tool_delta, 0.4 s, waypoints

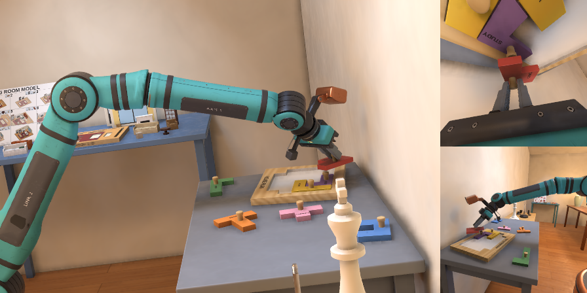R 257 460 1894, 52 70 48, -68 0 73, 17. Camera 551, -3 20 98, 99 14 0

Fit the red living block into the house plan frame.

R473551528455499457483
